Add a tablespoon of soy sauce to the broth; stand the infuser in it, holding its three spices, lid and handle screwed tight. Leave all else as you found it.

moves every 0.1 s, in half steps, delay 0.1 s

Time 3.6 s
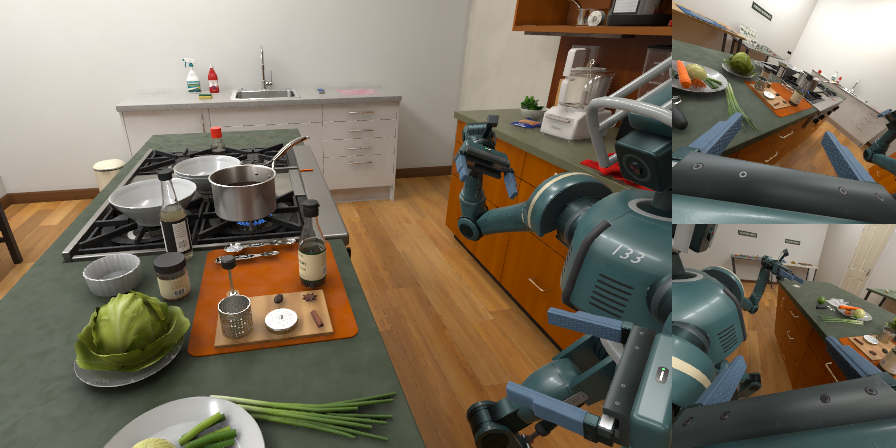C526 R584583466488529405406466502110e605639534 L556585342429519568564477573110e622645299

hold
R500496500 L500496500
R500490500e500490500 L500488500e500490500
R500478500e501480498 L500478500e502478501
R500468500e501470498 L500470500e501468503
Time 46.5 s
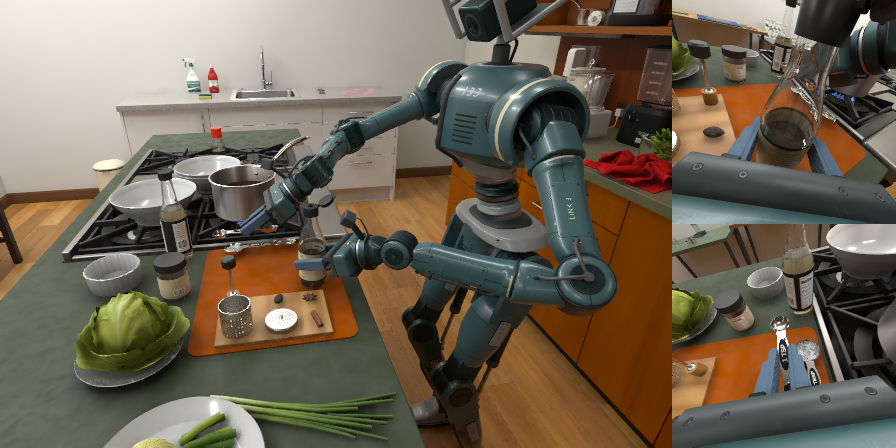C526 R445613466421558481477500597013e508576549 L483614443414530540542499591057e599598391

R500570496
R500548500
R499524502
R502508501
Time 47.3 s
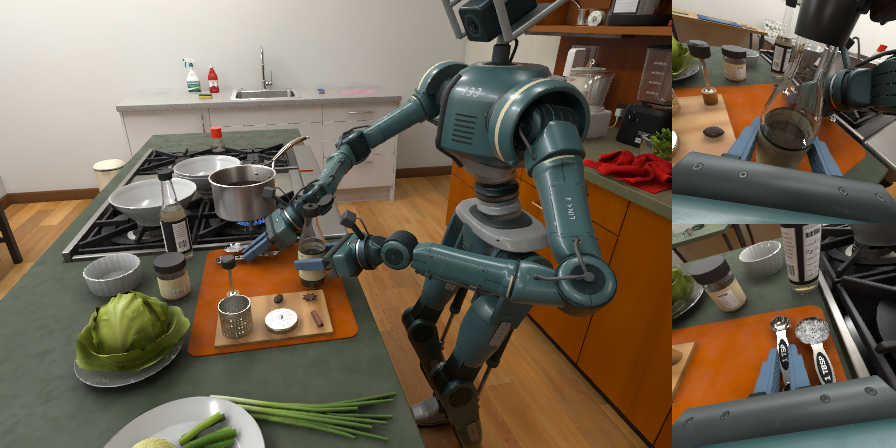C526 R445627465421558481476500597013e512583546 L483614443414530540542499591057e599598391

hold
R500500500
hold
R502494501
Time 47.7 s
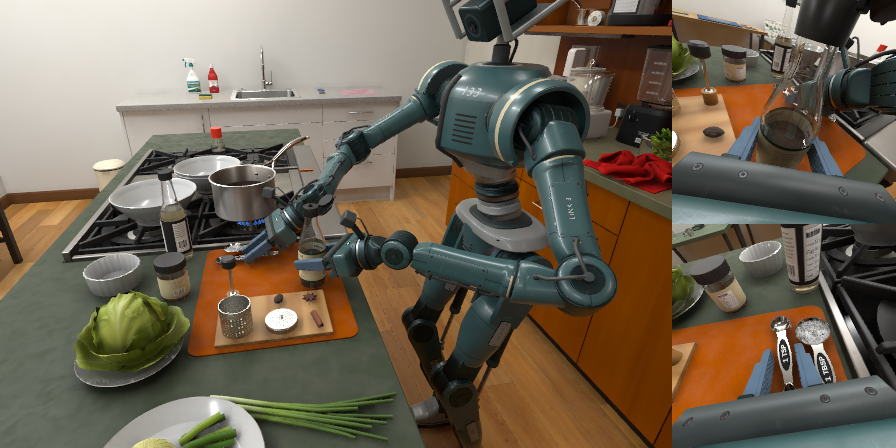C526 R445627465421558481476500597030e512583545 L483614443414530540542499591057e599598391

R512466503
R522434504500496500500
R539416501500488500500
R555414496499480502500
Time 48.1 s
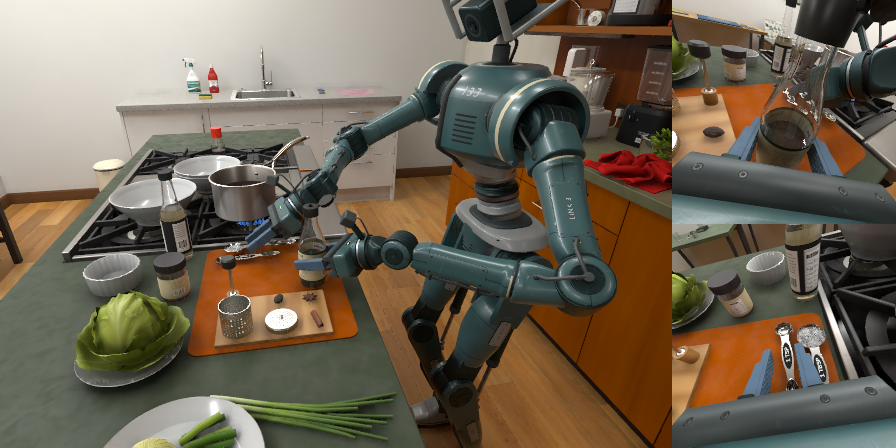C526 R448617465422558479474500596030e510581548 L483614443414530540542499591057e599598391

R567432490497472501500
R572452484497466501500
R571464481499462502500
R571468481499462502500
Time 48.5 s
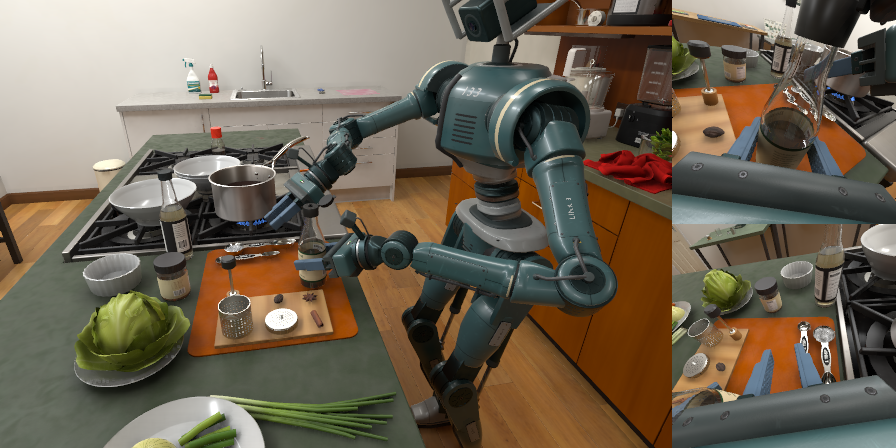C526 R463603462428557461453501588030e507577558 L483614443414530540542499591057e599598391

R573470482497462501500
R573470482497462501500
R572470484499462502500
R574470485499462502500
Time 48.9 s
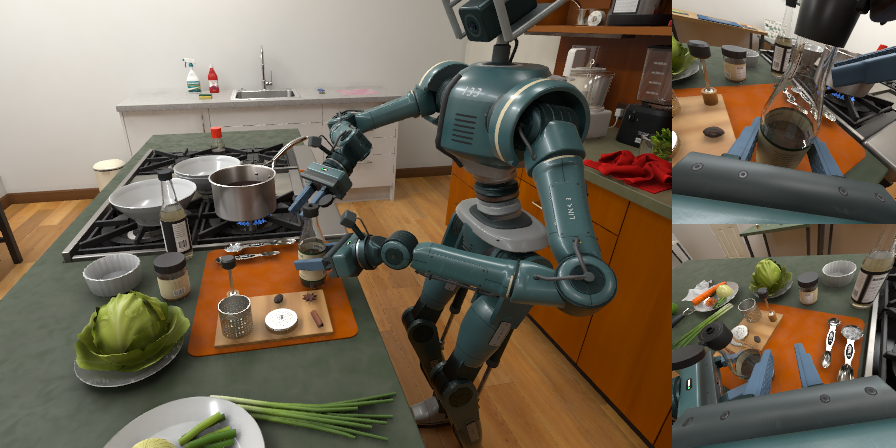C526 R479596458441555441429501571030e506574564 L483614443414530540542499591057e599598391

R574470485497462501500
R572470484497462501500
R560474487500468500500
R545480491500478500500
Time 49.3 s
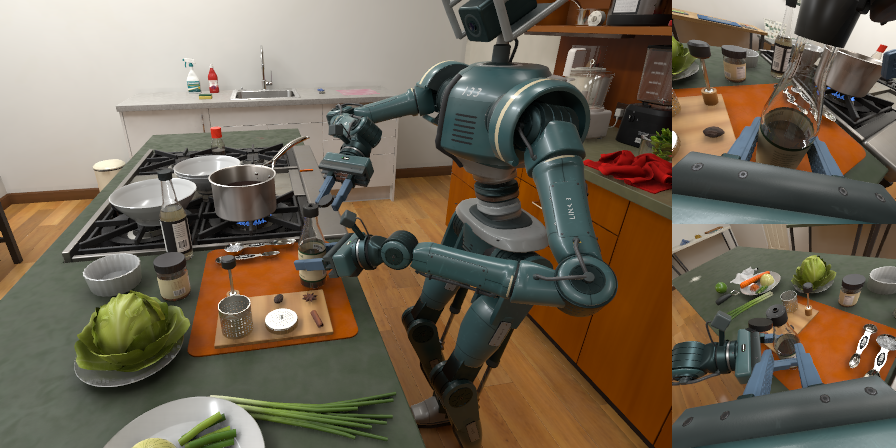C526 R493590455457554427414501551030e505569568 L483614443414530540542499591057e599598391

R527490495500488500500
R510498498500494500500
hold
R498500499
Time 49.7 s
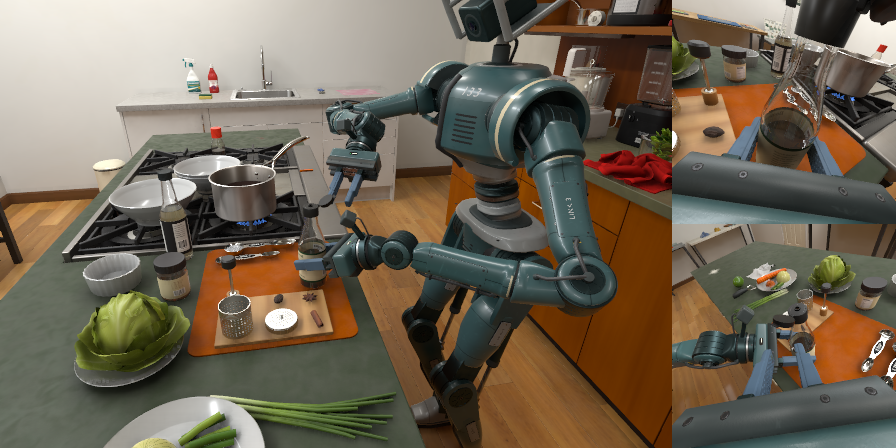C526 R500587453466554423409500541030e504567568 L483614443414530540542499591057e599598391

hold
hold
hold
R490500471500500500470
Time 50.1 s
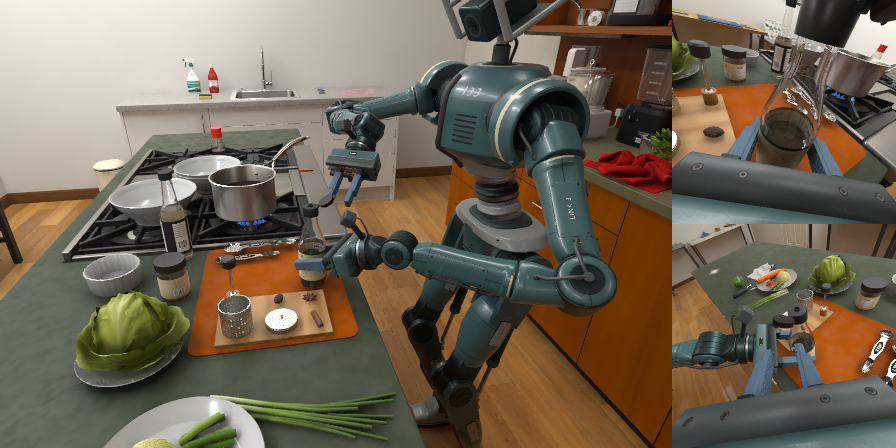C526 R500587453466554423409501541030e504567569 L483614443414530540542499591057e599598391

R480496446
R479474452
R476450471e495472473
R460450476
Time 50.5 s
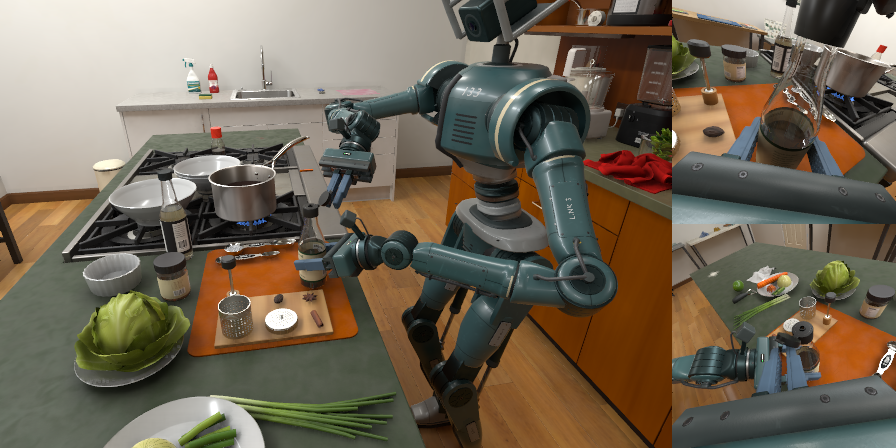C526 R496583444466554423409501541004e503564561 L483614443414530541542499591057e599598391

R445470476
R443492476
R450510480
R469522487
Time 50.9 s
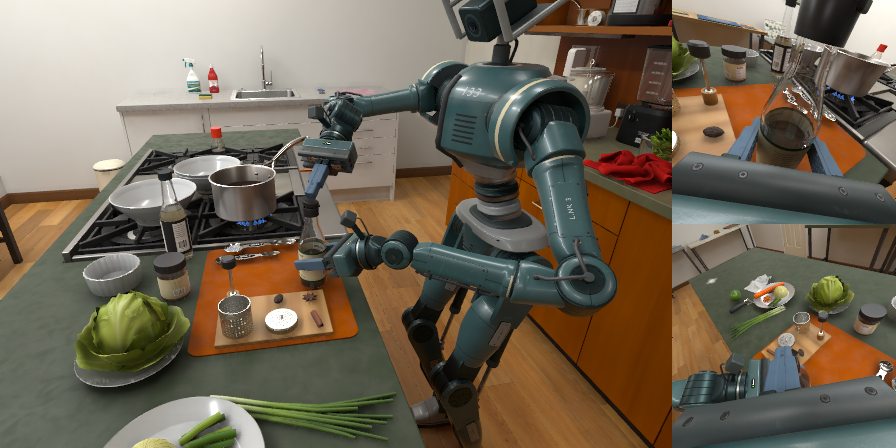C526 R484578440466554423409501541000e503559557 L483614443414530540542499591057e599598391

R490526493
R498528499
R498528499
hold
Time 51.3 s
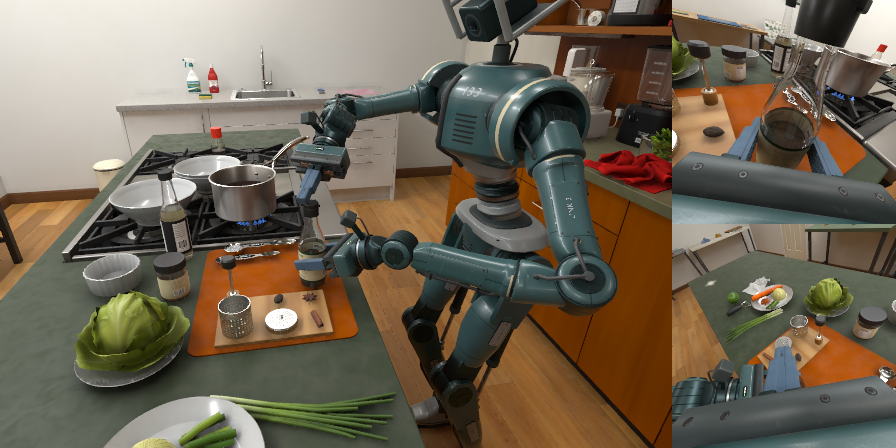C526 R482580438466552421408500540000e503560555 L483614443414530540542499591057e599598391

hold
hold
hold
hold
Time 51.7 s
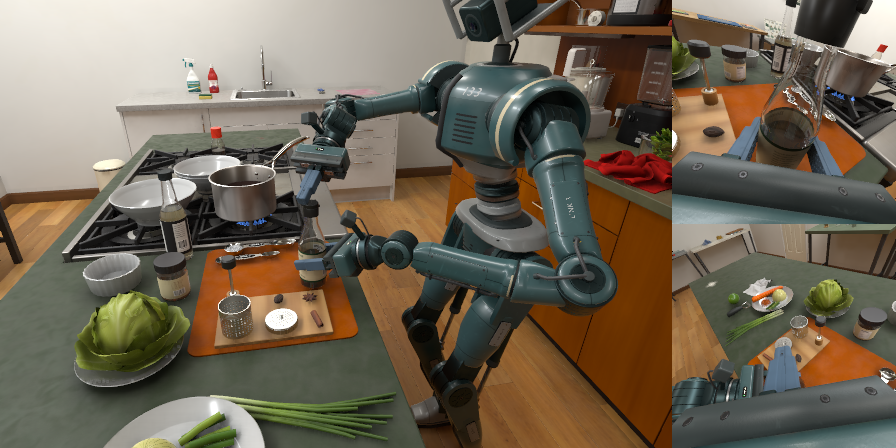C526 R482580438466551421408500540000e503561556 L483614443414530540542499591057e599598391

hold
hold
hold
hold
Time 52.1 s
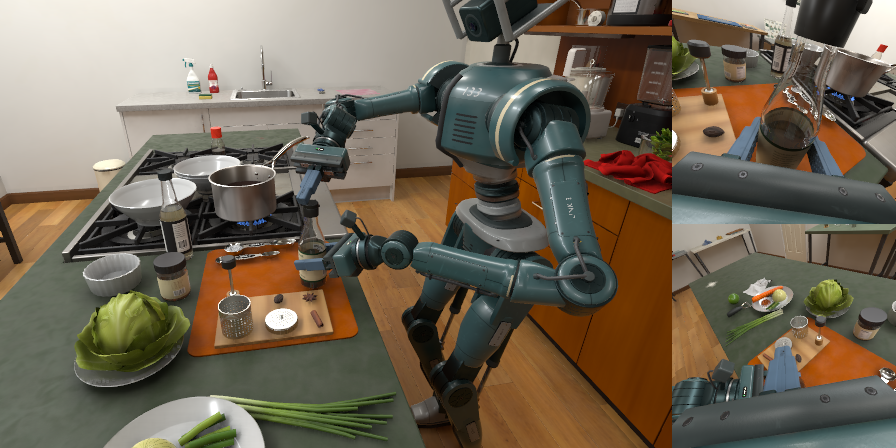C526 R482580438466551421408500540000e503561556 L483614443414530540542499591057e599598391

R498504499 L500504500500500500528
R496480500506502496500
R479456501504506497500
R469450505503510499500
